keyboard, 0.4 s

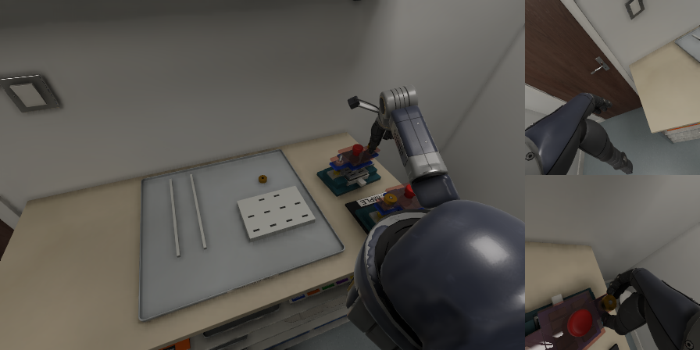R 363 477 633, 1 100 0, 49 0 87, 33, tips 14 23 124, 24 71 125, 5 71 125, -10 43 58, -21 40 53. L -561 255 -60, 0 100 0, 56 0 -83, 96, tips 15 12 123, 21 -106 124, 4 -106 125, -13 -107 122, -28 -104 102. Base. Head -34 44. Camera 601, 0 70 72, 100 0 0

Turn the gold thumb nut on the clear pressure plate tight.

R> w1 q19 x10 thumb 1 5 0 index 0 -7 0 middle 0 -5 0 ring 0 -1 6 little 0 -1 4
